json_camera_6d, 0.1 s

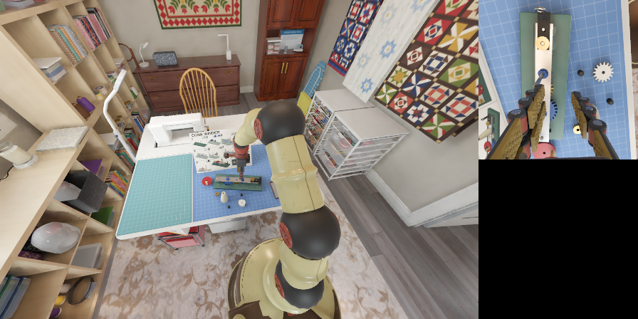R 10 85 982, 0 64 77, 3 77 -64, 38. Camera 988, 0 -64 -77
{"arm": {"position": [0.010, 0.085, 0.982], "rotation": [0.999, -0.022, 0.024, 0.032, 0.769, -0.638], "gripper": 0.038}}

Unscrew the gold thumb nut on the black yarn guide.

{"arm": {"position": [0.043, 0.073, 0.987], "rotation": [0.935, 0.273, -0.224, -0.354, 0.719, -0.598], "gripper": 0.038}}
